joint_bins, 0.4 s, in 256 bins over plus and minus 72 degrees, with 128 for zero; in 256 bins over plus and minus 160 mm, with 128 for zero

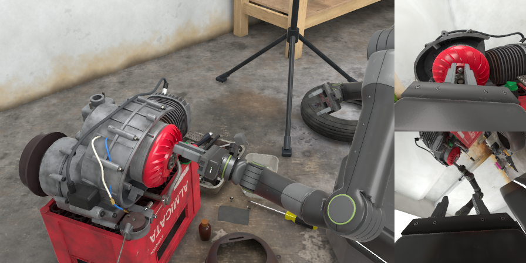R joints 26 3 37 102 -105 -165, 456 -37 315, -21 95 23, -67 3 -74, 58. L joints -25 43 102 -86 -42 109, 415 575 445, 85 49 20, 53 -78 -34, 19. Torso joints 229. Camera -332 1044 1117, 67 -47 -58, -60 -80 -4

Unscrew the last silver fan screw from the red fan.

128 128 128 128 128 128 135 129 127 127 126 129 87 19 128
